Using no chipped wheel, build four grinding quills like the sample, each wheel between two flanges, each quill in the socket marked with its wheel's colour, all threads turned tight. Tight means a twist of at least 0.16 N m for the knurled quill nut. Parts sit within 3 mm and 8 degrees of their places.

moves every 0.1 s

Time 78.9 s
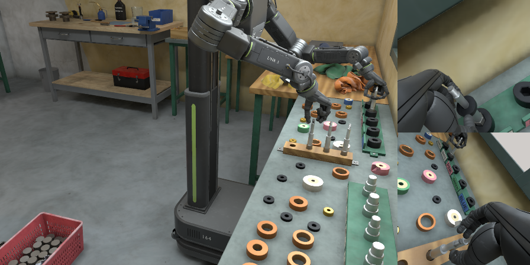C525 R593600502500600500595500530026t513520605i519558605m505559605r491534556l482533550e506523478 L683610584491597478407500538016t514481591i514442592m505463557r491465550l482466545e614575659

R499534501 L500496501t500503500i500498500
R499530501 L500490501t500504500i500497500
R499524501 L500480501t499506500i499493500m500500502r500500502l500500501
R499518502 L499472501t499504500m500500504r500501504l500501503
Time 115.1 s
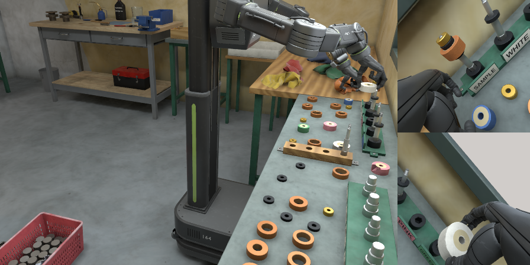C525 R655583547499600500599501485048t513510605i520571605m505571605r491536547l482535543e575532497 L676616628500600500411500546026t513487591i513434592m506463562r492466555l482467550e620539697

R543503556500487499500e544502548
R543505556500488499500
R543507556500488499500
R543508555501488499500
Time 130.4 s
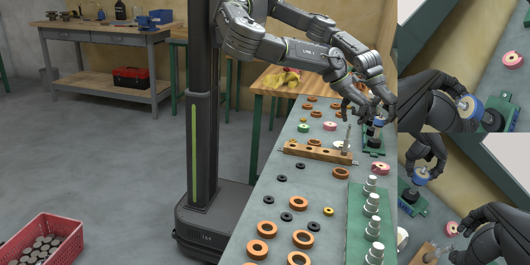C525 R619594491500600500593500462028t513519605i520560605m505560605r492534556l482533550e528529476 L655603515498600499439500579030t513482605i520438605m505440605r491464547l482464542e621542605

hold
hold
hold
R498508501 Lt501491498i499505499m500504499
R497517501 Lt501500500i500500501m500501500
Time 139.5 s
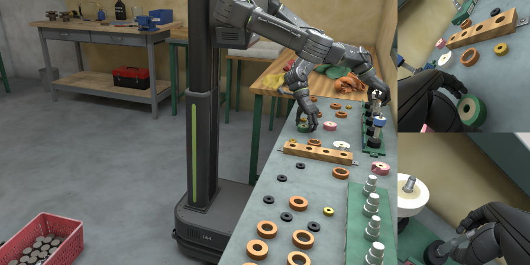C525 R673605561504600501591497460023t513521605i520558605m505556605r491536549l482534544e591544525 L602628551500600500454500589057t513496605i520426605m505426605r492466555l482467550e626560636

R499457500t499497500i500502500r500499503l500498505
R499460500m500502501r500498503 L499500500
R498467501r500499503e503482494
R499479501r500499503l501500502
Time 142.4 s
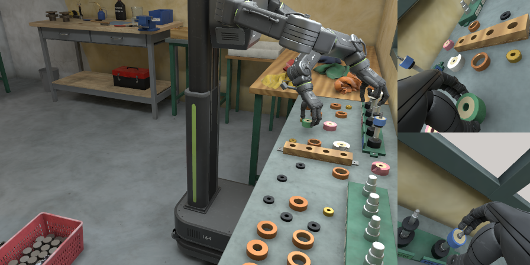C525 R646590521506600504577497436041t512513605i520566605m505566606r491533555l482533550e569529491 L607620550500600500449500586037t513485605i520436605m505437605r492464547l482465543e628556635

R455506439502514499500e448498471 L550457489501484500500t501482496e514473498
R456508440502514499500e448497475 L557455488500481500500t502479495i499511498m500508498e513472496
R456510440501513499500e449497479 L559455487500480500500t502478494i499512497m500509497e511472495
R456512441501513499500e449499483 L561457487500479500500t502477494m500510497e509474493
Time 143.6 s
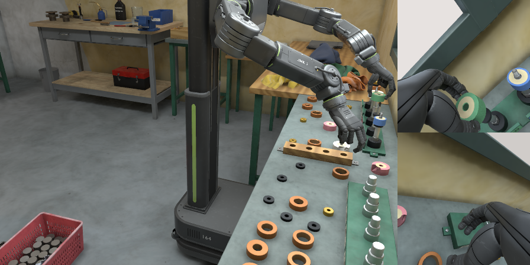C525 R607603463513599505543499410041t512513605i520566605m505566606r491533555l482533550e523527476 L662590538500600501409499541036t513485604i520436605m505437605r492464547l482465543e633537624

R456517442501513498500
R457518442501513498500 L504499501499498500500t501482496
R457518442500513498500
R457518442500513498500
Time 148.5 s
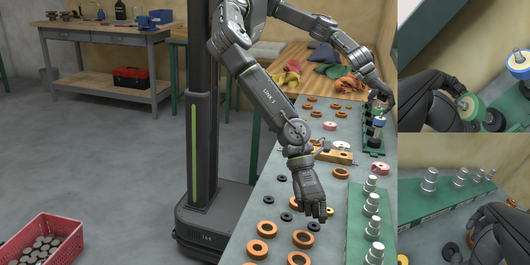C525 R570621410521598501504500400026t513512591i513566591m505536562r491533555l482533550e519532477 L664603539501600500408501538037t513485605i520436605m505437605r492464547l482465543e630544622

Lt501482496i499510498m500508498
R499503502 Lt501490498i499506499m500504499
R498511502 Lt500499500i500501500m500501500
R497519503500499500500 Lt500501500i500499500m500499500
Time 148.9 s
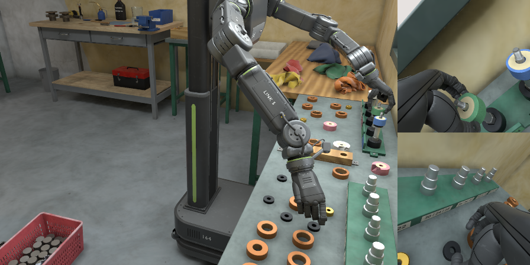C525 R570623411521598501504500400026t513512591i513566591m505536562r491533555l482533550e520533477 L664603539501600500408501538038t513487604i520435605m505436605r492464547l482465543e630544622

R498525503 Lt500501500i500498500m500498500
R498525502 L500498501t500501500i500497500m500497500
R499522502 L499493501t500502500i500497500m500497500
R499516502 L499485501t500508500i500493500m500493500r500501502l500501502e503491499
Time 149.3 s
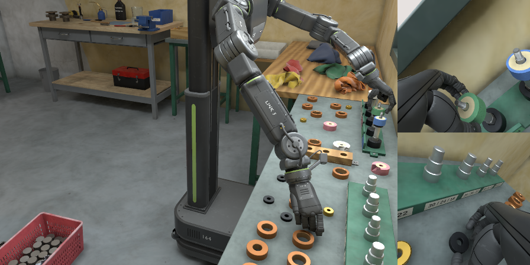C525 R570631411521598501505500400026t513512591i513566591m505536562r491533555l482533550e524538478 L664603538501600500408500538043t513488604i520432605m505433605r492464547l482465543e630544622

L499475502t500507500m500493500r500501503l500501503e506486501
L499470502m500495500e507483501
L500469501r500501505l500501504
L499475500
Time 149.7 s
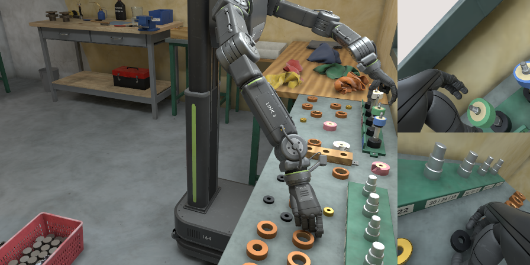C525 R570632411520598500505499400026t513512591i513566591m505536562r491533555l482533550e525540479 L664594539501600500408501538055t513495604i520427605m505427605r492466552l482467547e632539623

Rr500501501 Lr500501504l501501503
hold
L500497500l500500501
Lr500500501l500500501
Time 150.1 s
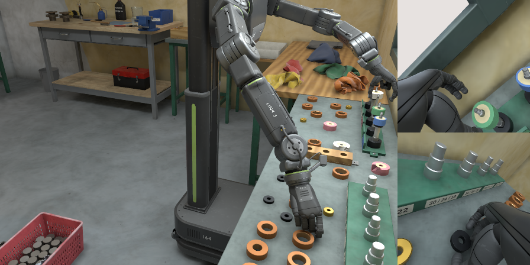C525 R570632411520598500505499400026t513512591i513566591m505536562r491533555l482533550e525540479 L664592539500600500408500538055t513495604i520427605m505427605r492467555l482467549e633537623

hold
Rr500502502
hold
hold
L500500499
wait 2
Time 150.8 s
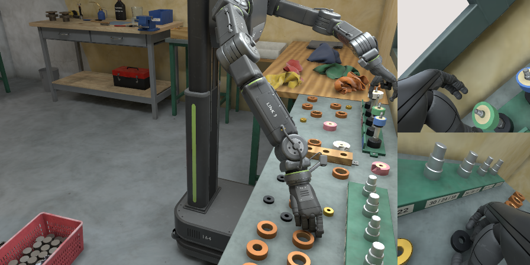C525 R570632411520598500505499400026t513512591i513566591m505536562r492533555l482533550e525541479 L664592539501600500408500538055t513495604i520427605m505427605r492467555l482467550e633537623

hold
Rt500502500i500498500 Lt500502500i499498500m500497500
Rt501505500i501495500r500501501 Lt500504500i499496500m500496500
Rr500500501 Lm500496500
Ri501495500 Li500498500
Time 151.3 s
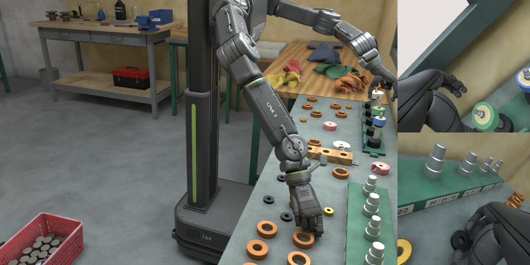C525 R570632411520598500505499400020t514516591i514561591m505536562r492533555l482533550e525541479 L664592539501600500408500538062t513498605i520423605m505423605r492467555l482467550e633537623

Ri500495500
Rt500501500i500495500
Rt500502500i500495500
Rt500504500i500499500
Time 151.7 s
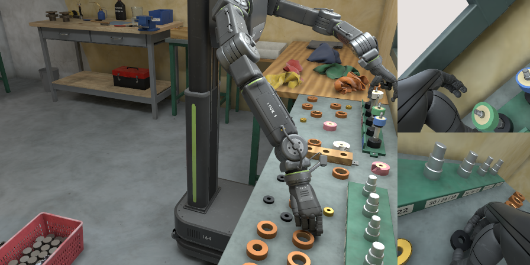C525 R570632411520598500505499400016t514518591i514557592m505536562r492533555l482533550e525540479 L664592539501600500408500538063t513499604i520423605m505423605r492467555l482467550e633537623

Rt500502499i500498499
Rt500504498i501496498m500500498r500501499l501500498
Ri501494497m500500497r500500497 L499499501
R499496503t500505499i501494498 L492498504500502500500
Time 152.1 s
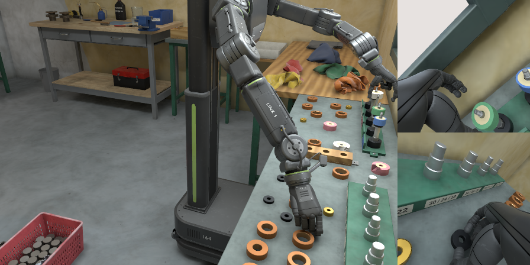C525 R570632410520598500505499400014t514519590i514557591m505536560r492533553l482533548e525540479 L664592539501600500408500538063t513499604i520423605m505423605r492467555l482467550e633537623

R500489504m500500497r500500498l501500498 L484496509500505500500
R507482512501497499500m500500497r500500498l501500498 L471497516500508500500
R516476523500494499500t501502499i501495499r500500498 L460499523500512500500e510496528
R527473536500489499500t500501499i500497499m500500497r500501498l500500498 L454511526500513501500e509496527
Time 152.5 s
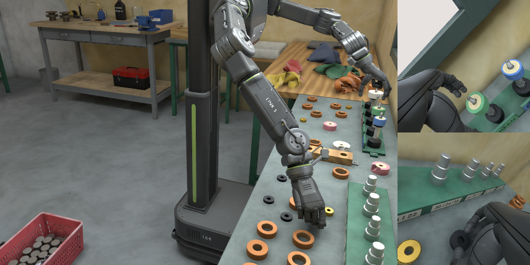C525 R573628414520598502508500400014t514519591i514556592m505537557r492533551l483533546e521537478 L655591543501600500411501547063t513499604i520423605m505423605r492467555l482467550e635538629

R536472545500486499500r500501499l500501499 L452525527500514501500e506502524
R541472550500484499500m500501500r500502500 L453539525500513501500
R543473553500483500500t500503499i501496499l500501500 L455546524500513501500
R544474554500483500500t500503498r500501500e498488498 L458547523500512501500
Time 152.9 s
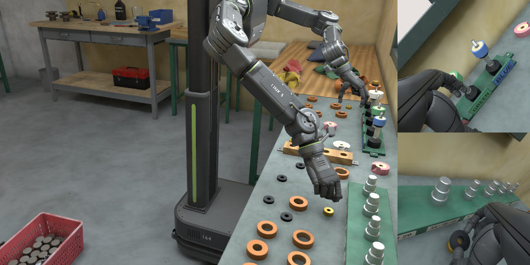C525 R585619429520598505525500403015t514519591i514556592m505537556r492534550l482534545e516531477 L641603550501600500419500559063t513499604i520423605m505423605r492467555l482467550e636540636

R545474555500483500500t500504498i501495498m500500499r500501499l500501499 L461544521500511501500
R545475555500483500500m500500498 L468537518500509501500
R545476555501482500500t500504498i501494498r500501498l500501498 L475529514500507501500
R545478555501482499500m500500498 L484518509
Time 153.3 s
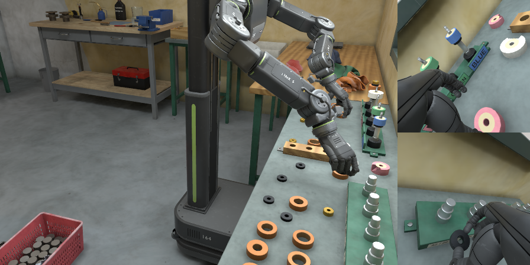C525 R599612447519598508542500409014t514520591i515556592m505537555r492535549l482535544e517529477 L631614555500600500425500566063t513499604i520423605m505423605r492467555l482467550e634548641

R545478555501482499500m500500498r499501498
R545479555500482499500 L497503503500501500500
R545480556500482500500e526499499
R546480556500483500500
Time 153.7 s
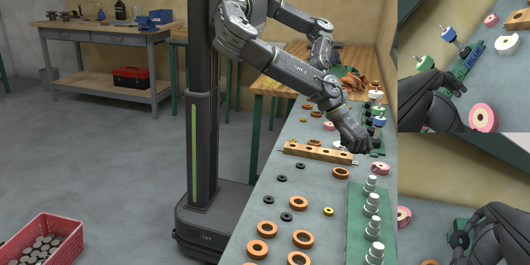C525 R613606464517598512559500419014t514520591i515556592m505537553r491536547l482535543e523529476 L630616556500600500426500567063t513499604i520423605m505423605r492467555l482467550e633549641

R546481556500483500500
R545483556500482500500t500503498i500495498
R545483556501482500500t500502498m500500501
R545484556501482500500i500496498r500500501l500500501e540499505
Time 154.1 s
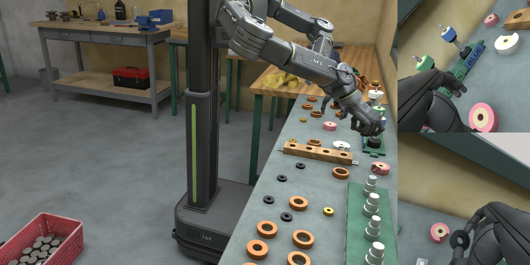C525 R627601482514598515573500432014t515520591i514556592m505537553r491536547l482535543e533529477 L630616556500600500426500567063t513499604i520423605m505423605r492467555l482467550e633549641

R546485556500482499500t500501499i501497499m500500502r500499502l500499501
R547486556500482499500m500500502l501499502
R546488556500482499500m500500502r500499502
R545489555500483500500m500500502
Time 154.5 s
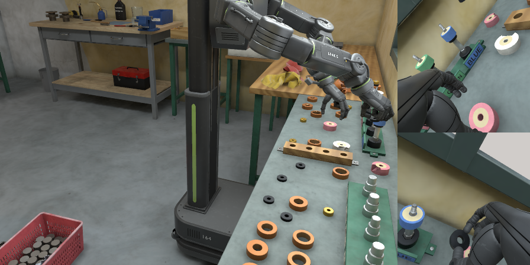C525 R642597499511598518585500447015t515520591i515557592m505537556r491535550l482534545e547529480 L630616556500600500426500567063t513499604i520423605m505423605r492467555l482467550e633549641

R543491553500484500500e547499518
R536492545500487500500
R527494536500489499500 L499500501
R516496522t499502499i500496499
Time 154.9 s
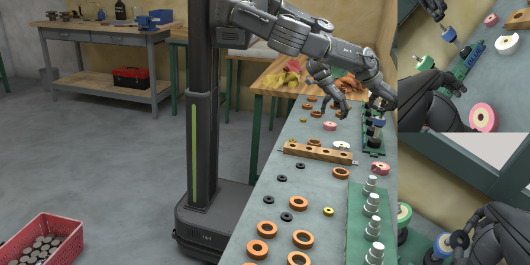C525 R653595513508598519592500460015t515520591i515557592m505537557r491535550l482534545e559529485 L630616556500600500426500567063t513499604i520423605m505423605r492467555l482467550e633549641

R508497512t499501499
Rl500500501
hold
hold
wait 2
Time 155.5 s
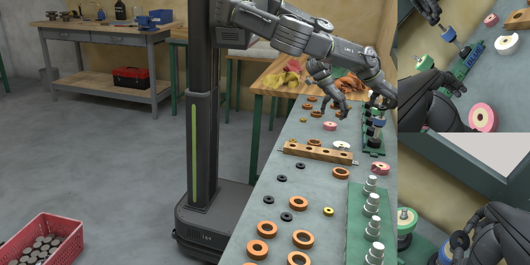C525 R654594515509598520592500462015t514519591i514556592m505537557r491535550l482534546e562529486 L630616556500600500426500567063t513499604i520423605m505423605r492467555l482467550e633549641

hold
R499500500
L499499502
hold
R499499500
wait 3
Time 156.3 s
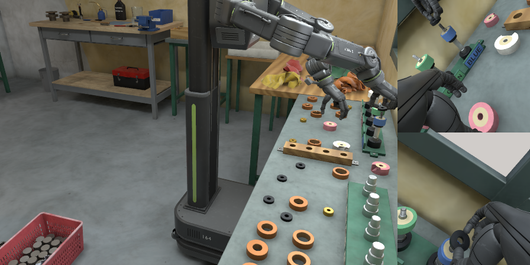C525 R654595514509598520592500462015t514519591i514556592m505537557r491535550l482534546e561529486 L629616556500600500426500567063t513499604i520423605m505423605r492467555l482467550e633549642

R500503500501500502500
R501507499501500503500
R501510500501500503500
R500511500
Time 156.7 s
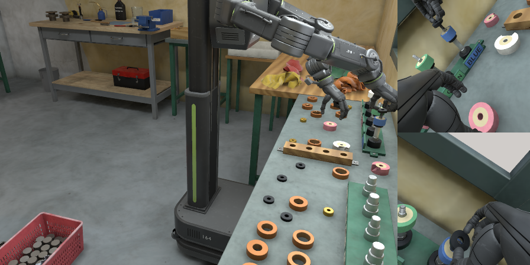C525 R654597514506598521592502462015t514519591i514556592m505537557r491535550l482534546e563530487 L630616556500600500426500567063t513499604i520423605m505423605r492467555l482467550e633549642

R499511500
R499512501
R499513501
R499512502
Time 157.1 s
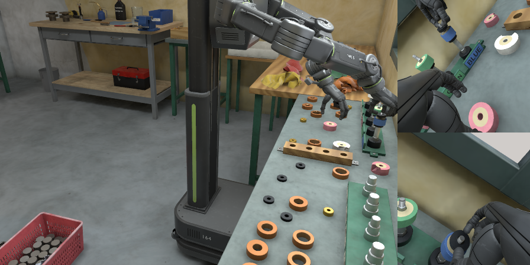C525 R654601514506598521592503462015t514519591i514556592m505537557r491535550l482534546e563532488 L629616556500600500426500567063t513499604i520423605m505423605r492467555l482467550e633549642

R499509502
hold
hold
R500502500t500502499
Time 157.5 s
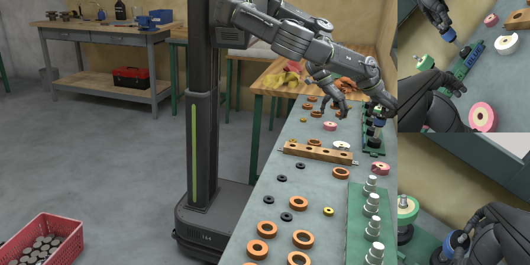C525 R654602514506598521592503462015t514520590i514557592m505537557r491535550l482534546e563533488 L629616556500600500426500567063t513499604i520423605m505423605r492467555l482467550e633549641

Ri501495498l500500499
Rt500503500m500500499r500500499
R499501501500500500500i501494497m500500498r500501498l500500498
Rt499504499i501493497
